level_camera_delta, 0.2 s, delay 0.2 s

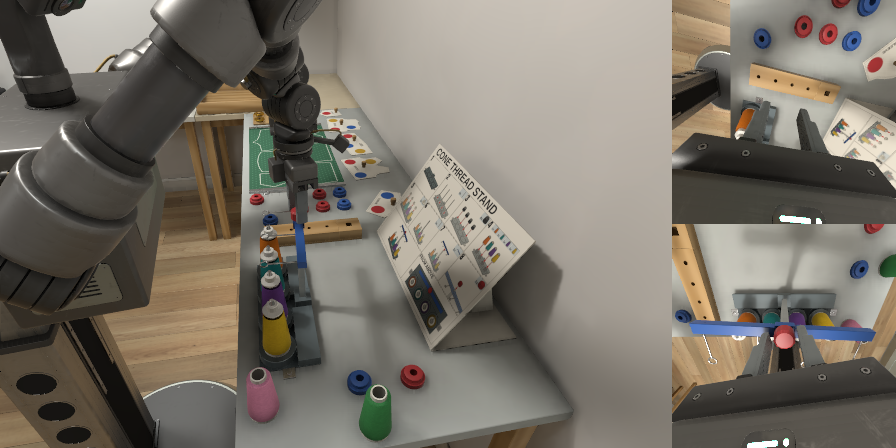R -71 414 637, 0 100 0, 40 0 -92, 36. L -101 433 908, 0 100 0, 98 0 18, 38. Base. Camera 675, 0 57 82, 100 -1 0

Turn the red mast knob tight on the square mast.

R500500500500493500464 L500500500
